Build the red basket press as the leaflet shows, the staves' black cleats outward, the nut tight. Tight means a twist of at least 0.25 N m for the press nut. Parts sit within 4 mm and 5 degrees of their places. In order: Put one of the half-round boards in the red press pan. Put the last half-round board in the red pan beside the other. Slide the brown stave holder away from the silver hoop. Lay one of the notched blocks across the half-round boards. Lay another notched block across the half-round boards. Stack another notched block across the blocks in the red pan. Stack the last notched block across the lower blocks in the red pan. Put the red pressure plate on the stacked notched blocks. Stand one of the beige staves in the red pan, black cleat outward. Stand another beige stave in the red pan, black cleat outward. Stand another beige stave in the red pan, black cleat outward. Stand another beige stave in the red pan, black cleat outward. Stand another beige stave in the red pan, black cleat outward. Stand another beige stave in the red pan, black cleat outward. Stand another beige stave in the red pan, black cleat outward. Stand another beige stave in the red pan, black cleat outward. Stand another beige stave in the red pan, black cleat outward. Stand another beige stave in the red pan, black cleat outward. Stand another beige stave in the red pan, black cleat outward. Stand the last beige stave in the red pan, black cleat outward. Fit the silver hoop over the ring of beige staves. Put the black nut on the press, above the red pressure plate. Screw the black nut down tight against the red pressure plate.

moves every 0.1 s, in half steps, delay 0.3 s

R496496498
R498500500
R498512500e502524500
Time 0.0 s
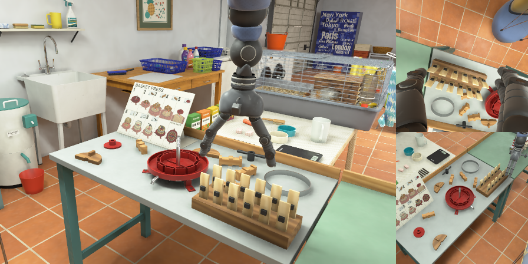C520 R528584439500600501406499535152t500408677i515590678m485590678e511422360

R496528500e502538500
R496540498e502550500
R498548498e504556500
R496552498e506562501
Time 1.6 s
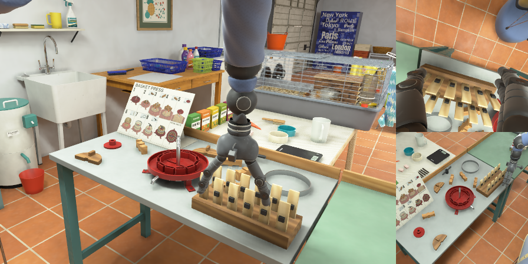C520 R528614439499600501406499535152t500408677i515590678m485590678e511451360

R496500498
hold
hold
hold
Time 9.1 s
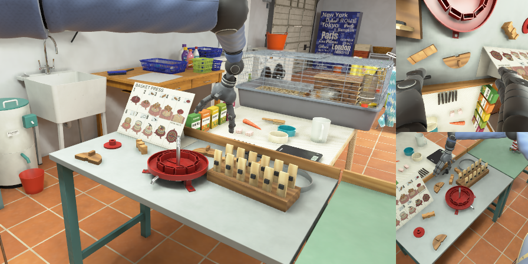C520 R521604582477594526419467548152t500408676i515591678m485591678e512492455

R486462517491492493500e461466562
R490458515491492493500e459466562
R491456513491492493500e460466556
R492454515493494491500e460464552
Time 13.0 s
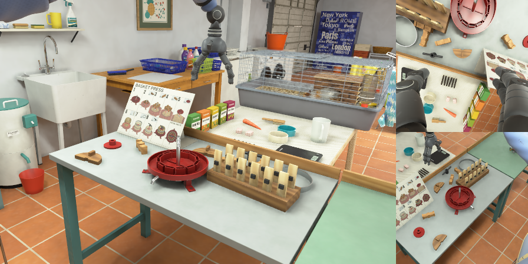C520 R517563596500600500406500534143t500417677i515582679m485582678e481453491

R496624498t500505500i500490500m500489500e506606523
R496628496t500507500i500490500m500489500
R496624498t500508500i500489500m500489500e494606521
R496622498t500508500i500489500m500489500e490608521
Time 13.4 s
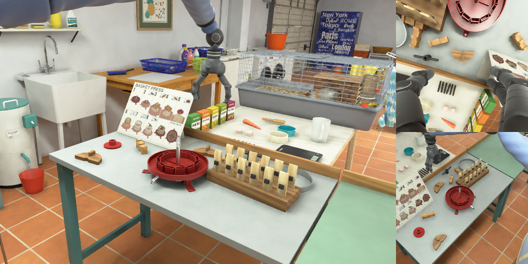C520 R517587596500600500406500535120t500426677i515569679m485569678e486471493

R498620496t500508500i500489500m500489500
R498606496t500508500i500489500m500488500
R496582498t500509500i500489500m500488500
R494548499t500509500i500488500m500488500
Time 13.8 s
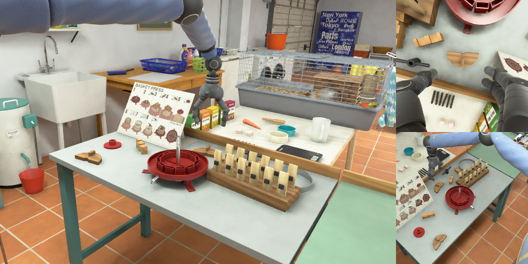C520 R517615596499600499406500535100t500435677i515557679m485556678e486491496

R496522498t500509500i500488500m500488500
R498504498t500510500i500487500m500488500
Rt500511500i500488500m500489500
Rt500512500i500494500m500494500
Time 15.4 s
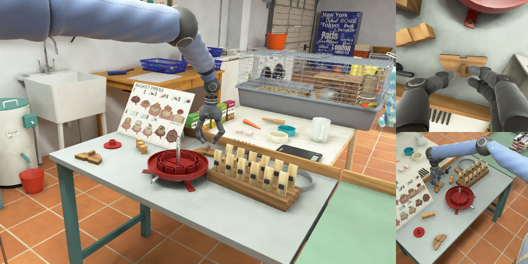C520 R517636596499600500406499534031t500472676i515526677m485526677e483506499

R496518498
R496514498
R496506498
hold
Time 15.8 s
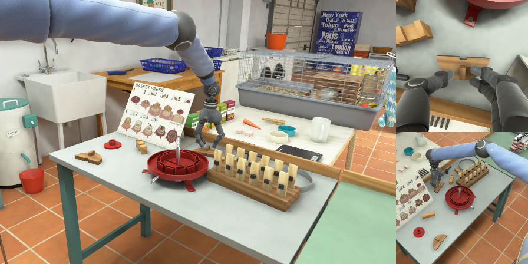C520 R517641596499600500406499534035t500471677i515528678m485529678e482509500

hold
hold
hold
Rt500505500i500496500m500495500
hold
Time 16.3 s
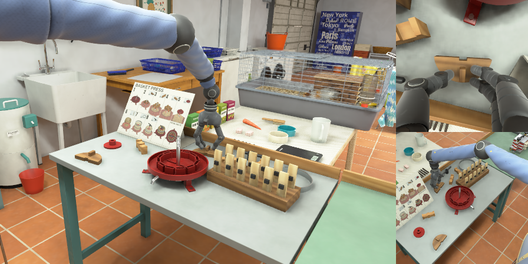C520 R516643596499600500406499534035t500471677i515528678m485529678e481511500

Rt500505500
Rt500505500i500496500m500495500
Rt500505500i500496500m500495500
Rt500505500i500496500
Rt500505500i500496500m500495500
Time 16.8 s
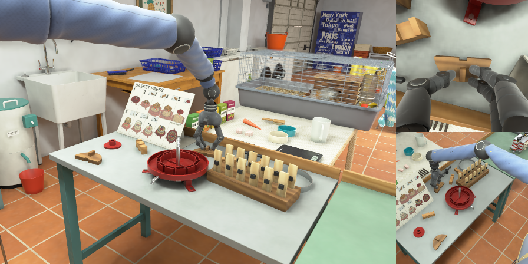C520 R516643596499600500406499534027t500475676i515525678m485524678e481511500

Rt500505500i500496500m500495500
Rt500505500i500496500m500495500
Rt500505500i500496500m500495500
Rt500499500i500496500m500501500
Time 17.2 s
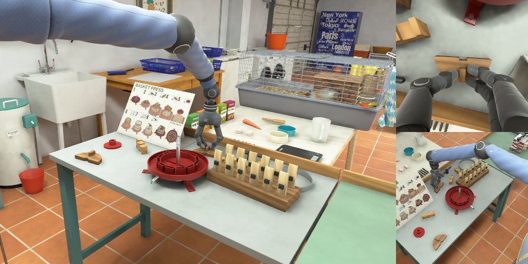C520 R516643596499600500406499534017t500481676i515520678m485520678e481511500

Rt500504499i500498500m500497499
Rt500511495i500493497m500491496
Rt500519491i500489495m500486494
R496496496t500520490i500487494m500484493
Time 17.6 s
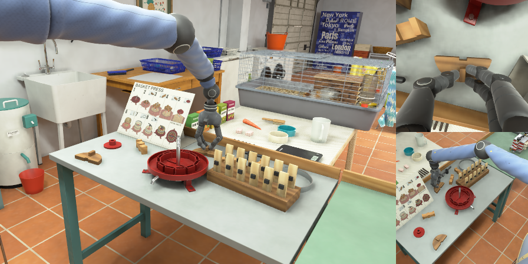C520 R516643596499600500406499534012t500483677i515517678m485517679e481511500

R496490496t500519491m500485494
R493478489i500487495
R486462476500504500500t500518492
R475444455500508500500e547454455
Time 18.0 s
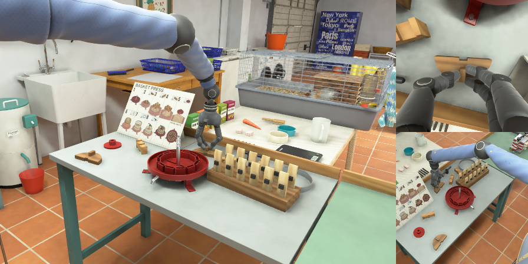C520 R516643596499600500406499534008t500485676i515516677m485516678e481511500

R463428434500512500500e566440433
R453418416498514500500e569440419
R447418410498514502500e564448412
R445418410498514502500e553454415
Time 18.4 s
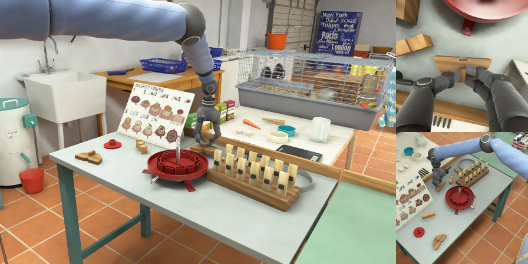C520 R513635590500600501407500537008t500485676i515516677m485516678e489503493

R447420410498516502500e547458417
R447420410498516504500e541464420
R447428412498516504500e534470425
R456456425498514502500
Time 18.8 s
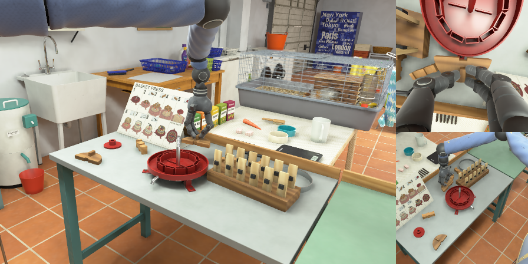C520 R503618571501600501412500547008t500485676i515516677m485516678e504490472

R466494442498510502500
R478534463496506502500
R488562483
R494558495
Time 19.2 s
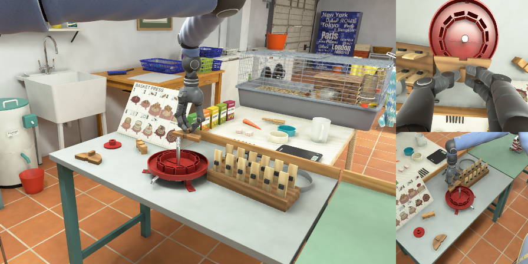C520 R494607554500600501417500556008t500485676i515516677m485516678e512482454

R496536496
R496510496e500504502
hold
hold
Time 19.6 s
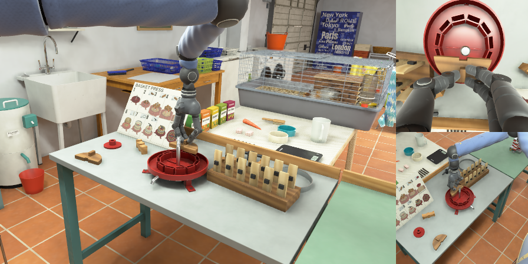C520 R492618551500600499418500558008t500485676i515516677m485516678e513488454

hold
hold
hold
hold
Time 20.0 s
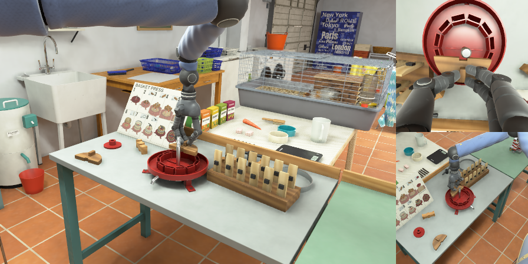C520 R492619550500600500418500558008t500485676i515516677m485516678e513488454

hold
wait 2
R498496502
hold
hold
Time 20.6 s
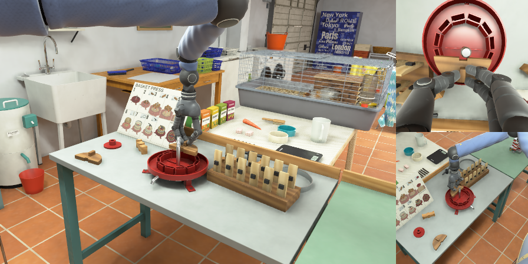C520 R492619551500600500418500557008t500485676i515516677m485516678e513488454

hold
R493502491502500500500
R487510487502500502500
R485514486
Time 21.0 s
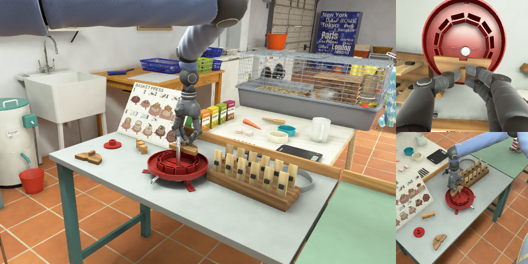C520 R492619551500600499418500557008t500485676i515516677m485516678e513488454

R487514491
R490514495
R494514495502498500500i500486494
R496516498
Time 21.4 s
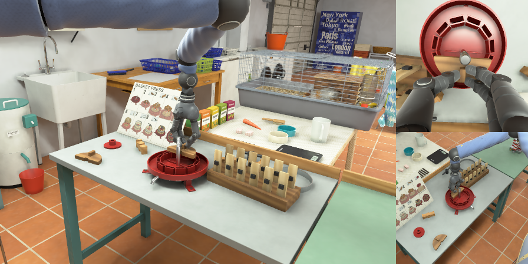C520 R490622549499600500418499557008t500485676i515516677m485516678e514490452

R498516498500500500500
R498510498
hold
hold
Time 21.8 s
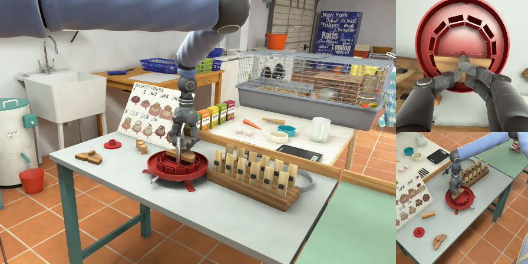C520 R489626548498600501418498557008t500485676i515516677m485516678e514492452

R496494500
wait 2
R498510500
R498524500
R498524498
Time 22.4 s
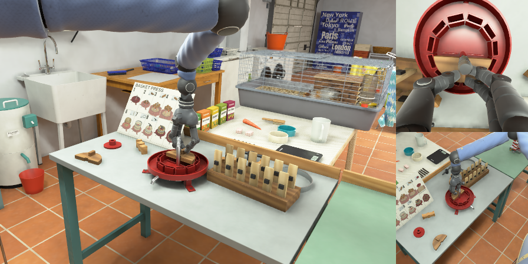C520 R489627548498600500418498557008t500485676i515516677m485516678e514493453

R496516498
hold
hold
hold
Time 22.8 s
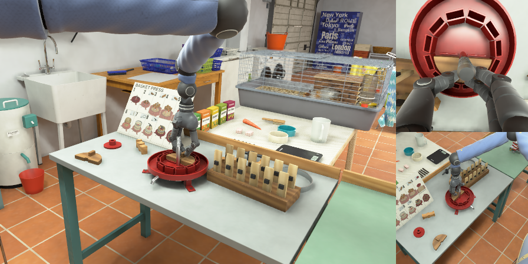C520 R490631549498600500418499557008t500485676i515516677m485516678e513495454

R498498500
Rt500513494i500489496m500489496
Rt500505498i500496499m500496499
Rt500499500i500501500m500501500
Rt500498500i500502500m500502500
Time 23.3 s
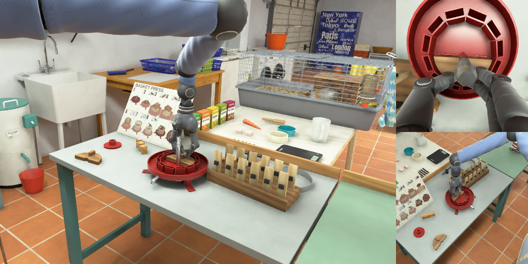C520 R489632548498600501418498557008t500485676i515516677m485516678e513496454

R498500498t500497500i500503500m500503500
Rt500496500i500504500m500504500
Rt500487500i500512500m500511500
Ri500509500m500509500
Rt500491500
Rt500497500
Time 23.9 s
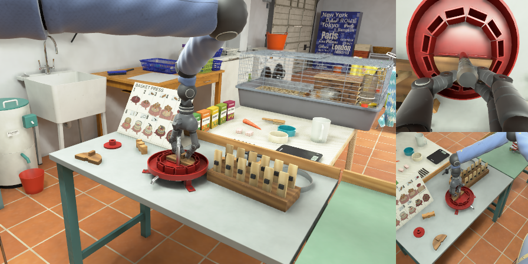C520 R489633548498600500418498557015t500481676i515519677m485519678e513496454

R498494500
R498490500
R496480500e500492502
R492456499e502476496
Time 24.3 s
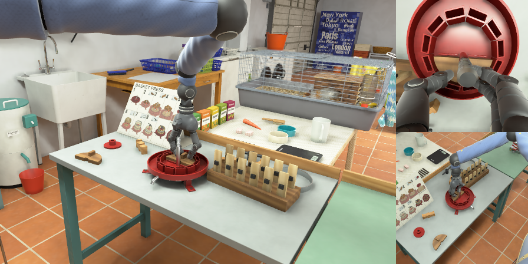C520 R489633548498600500418498557035t500470676i515528678m485528678e513496454

R486428500e500466496
R477406504e501464494
R467396506500498500500e498460498
R447412510e493460509
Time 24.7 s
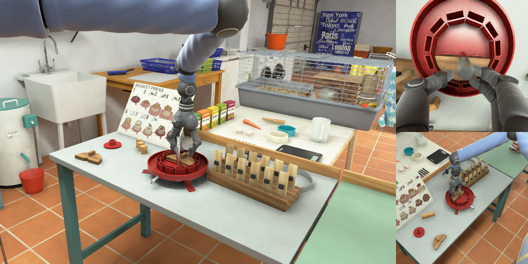C520 R489628549498600501418498557036t500470676i515528678m485528678e514493453

R426434516498498500500
R405472520498496500500
R393502525498496500500
R383524524498496500500e468516571
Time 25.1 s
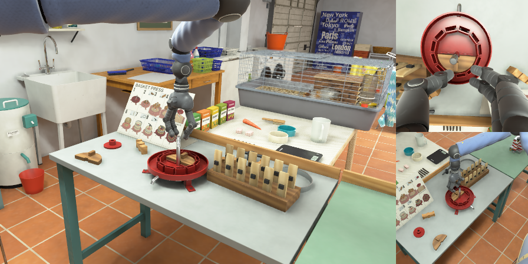C520 R482609550498600502417498556036t500470676i515528678m485528678e513484452

R383530524500494500500e462518576
R379532523500494500500e460520576
R381532523500496500500e455526578
R379532523500496500500e454530575
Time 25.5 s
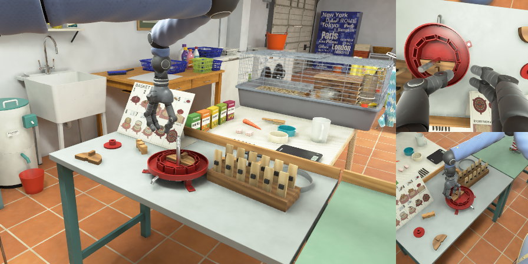C520 R461608555499600500416499554036t500470676i515528678m485528678e508484464

R381532523500496500500e450530575
R383532524502496500500e444532574
R383530525502494500500e439528576
R381534523500494500500e435534575
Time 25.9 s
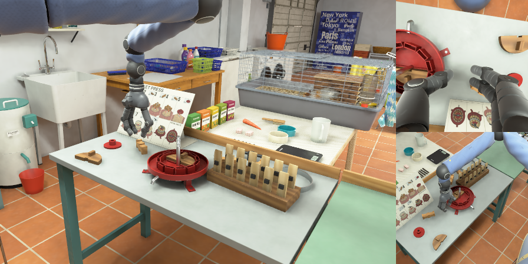C520 R436616559499600500414500551036t500470676i515528678m485528678e498488481

R381530525500496500500e430534575
R383538522500496500500e426540570
R391532522502496500500e427532564
R412534515502496500500
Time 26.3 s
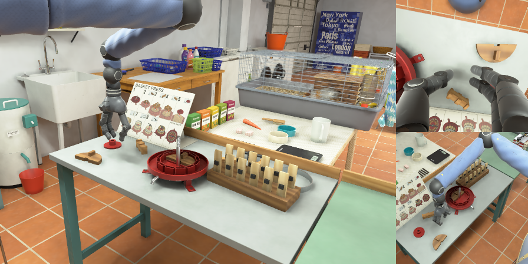C520 R411623565500600500412500548036t500470676i515528678m485528678e484493498

R438532511
R467522505
R486512502
hold
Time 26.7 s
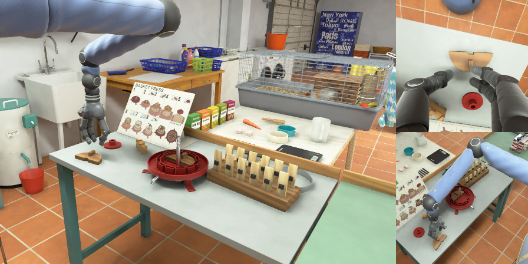C520 R389631569500600500411500545036t500470676i515528678m485528678e468500512

hold
hold
R496498498
hold
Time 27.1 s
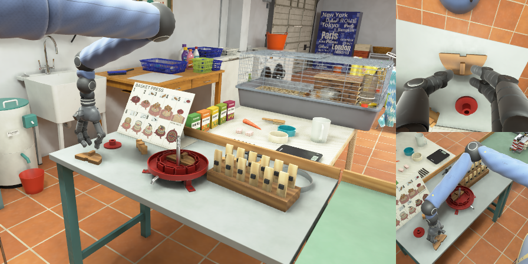C520 R385635570500600500411500545036t500470676i515528678m485528678e465503514

hold
hold
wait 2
R498498500
hold
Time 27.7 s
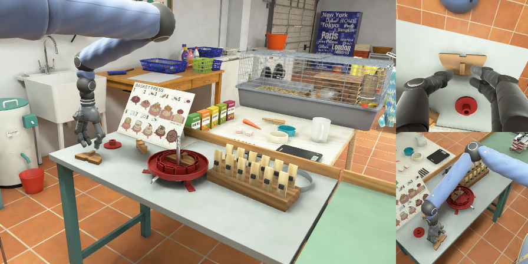C520 R385635570500600500411500545036t500470676i515528678m485528678e465503514

hold
R498498498
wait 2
R496502498
R496508496500498500500
R496510496
R496508496
R496508496
